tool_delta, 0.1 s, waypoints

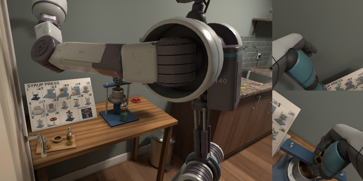R -94 436 1235, 1 100 1, -55 -1 83, 28, tips 21 31 153, 30 80 154, 6 80 155. L -467 87 1133, 0 100 -1, 56 -1 -83, 119, tips 21 14 152, 30 -130 154, 6 -130 154. Base. Camera 705, 3 37 93, 100 -8 0

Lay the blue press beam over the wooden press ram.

R500499503500500500486t501522494i500486495m500493497 L499501500t500500500 B500500500
